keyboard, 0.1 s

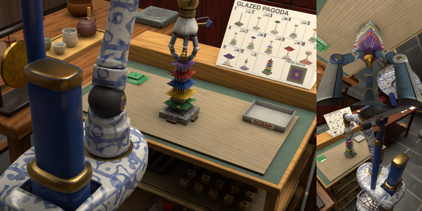R 123 706 1606, -1 100 -1, -16 -1 -99, 35, tips 0 -25 147, 22 12 147, -22 13 147. Base. Camera 1777, 2 50 87, 100 -4 0

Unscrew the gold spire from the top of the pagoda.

> x5 thumb 0 3 0 index -2 -1 0 middle 2 -2 0
